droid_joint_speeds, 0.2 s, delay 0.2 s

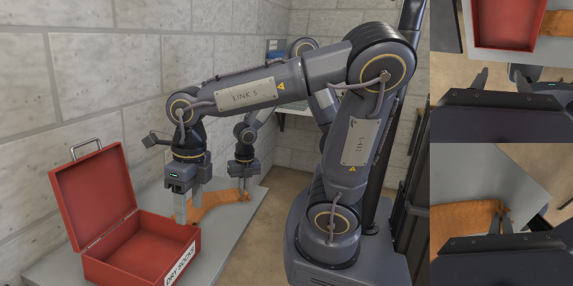R joints -37 38 -16 119 -16 36 90, 358 -78 816, -3 -3 -100, -79 -61 4, 5. L joints 0 -2 -15 106 -21 72 -10, 340 368 1002, 0 0 -100, -1 -100 0, 58. Torso joints 455. Base. Camera 82 844 1355, 37 -86 -35, -91 -40 3

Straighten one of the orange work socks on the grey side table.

[-0.02, 0.06, 0.09, -0.55, 0.15, 0.74, -0.07, 1.00, 0.00, 0.00, 0.00, 0.00, 0.00, 0.00, 0.00, 0.47, 0.000, 0.000, 0.000, 0.00]
